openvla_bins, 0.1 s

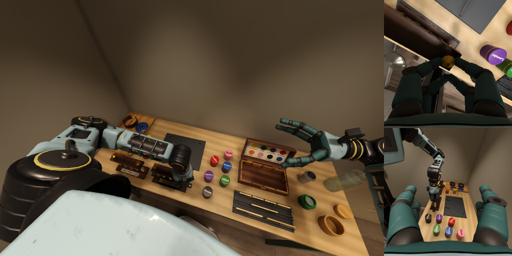R 284 44 399, -97 -9 23, 20 -84 50, 112, tips 19 -66 131, 19 66 131, -19 66 131, -19 -66 131. L -39 237 611, 0 63 78, 96 -21 17, 18, tips 19 17 130, 19 -17 130, -19 -4 130, -19 5 130. Base. Camera 747, 0 -63 -78

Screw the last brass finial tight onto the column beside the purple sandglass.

128 128 128 128 128 128 255 128 128 128 128 128 128 128 128 128 128 128 128 129 128 128 128 130 128 7 128 128 128 128 128 128 128 128 128 128 128 128 128 128 128
